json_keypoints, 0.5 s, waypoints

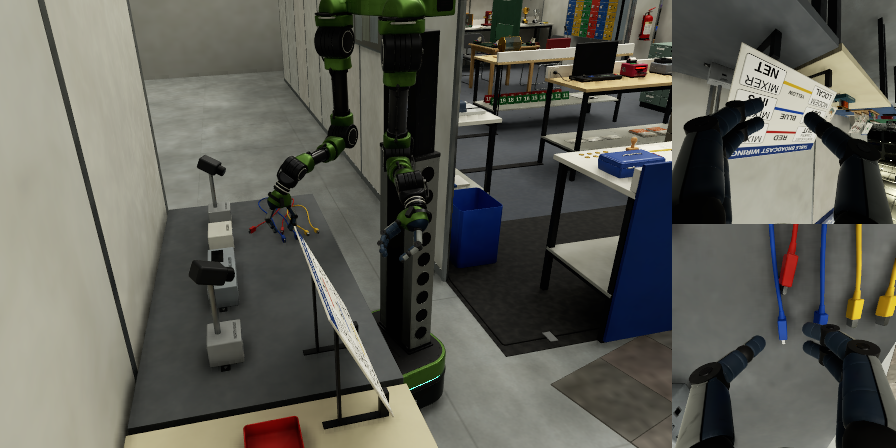R 411 -72 57, -2 5 -100, -99 14 2, 41, tips 0 -30 146, 12 28 147, -12 28 147. L 346 589 230, 76 31 -57, -37 93 0, 44, tips 0 31 145, 12 -30 146, -12 -30 147. Base. Camera 1042 1612 899, -41 -81 -42, -88 47 -3
{"right": {"points": [412.9, -77.0, 176.8, 440.9, -75.6, 56.2, 380.5, -67.4, 57.6], "thumb": [0.0, -29.6, 145.5], "index": [11.5, 28.4, 146.9], "middle": [-11.5, 28.5, 146.8]}, "left": {"points": [255.0, 551.9, 298.6, 334.4, 618.4, 230.1, 358.2, 559.1, 229.9], "thumb": [0.0, 31.1, 145.5], "index": [11.5, -30.3, 146.2], "middle": [-11.5, -29.6, 146.6]}, "base": [0.0, 0.0, 0.000]}

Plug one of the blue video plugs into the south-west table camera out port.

{"right": {"points": [473.6, -84.6, 159.9, 442.4, -77.1, 42.9, 410.6, -71.9, 57.0], "thumb": [0.0, -17.7, 145.3], "index": [11.5, 16.1, 146.7], "middle": [-11.5, 16.9, 146.6]}, "left": {"points": [255.4, 552.0, 298.4, 334.7, 618.5, 229.8, 358.6, 559.1, 229.7], "thumb": [0.0, 31.1, 145.4], "index": [11.5, -30.4, 146.1], "middle": [-11.5, -29.7, 146.5]}}
